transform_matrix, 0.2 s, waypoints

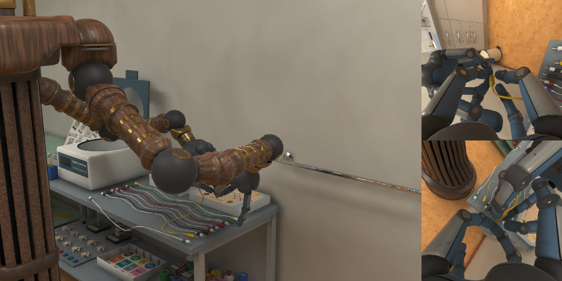R 444 -432 201, 0 71 -71, 100 -1 -1, 0, tips 0 -7 164, 117 0 177, 0 8 165, -116 0 176. L 444 -404 229, 0 -71 -71, -70 50 -51, 28, tips 0 24 179, 25 0 179, 0 -24 179, -25 0 179. Base. Camera -650 -1413 755, 71 66 -24, 68 -73 -1
right matrix: 0.010 1.000 -0.001 0.444 0.706 -0.006 0.708 -0.432 0.708 -0.008 -0.706 0.201; gripper: 0.000; thumb: 0.000 -0.007 0.164; index: 0.117 0.000 0.177; middle: 0.000 0.008 0.165; ring: -0.116 0.000 0.176
left matrix: -0.714 -0.701 0.000 0.444 -0.495 0.504 -0.708 -0.404 0.496 -0.505 -0.706 0.229; gripper: 0.028; thumb: 0.000 0.024 0.179; index: 0.025 0.000 0.179; middle: 0.000 -0.024 0.179; ring: -0.025 0.000 0.179
base: 0.000 0.000 0.000

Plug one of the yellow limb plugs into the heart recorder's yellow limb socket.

right matrix: 0.010 1.000 -0.001 0.444 0.702 -0.006 0.712 -0.432 0.712 -0.008 -0.703 0.201; thumb: 0.000 0.013 0.145; index: 0.118 0.000 0.176; middle: 0.000 -0.020 0.136; ring: -0.117 0.000 0.176
left matrix: -0.711 -0.703 0.005 0.444 -0.494 0.495 -0.715 -0.404 0.501 -0.511 -0.699 0.229; gripper: 0.020; thumb: 0.000 0.019 0.179; index: 0.020 0.000 0.179; middle: 0.000 -0.019 0.179; ring: -0.020 0.000 0.179
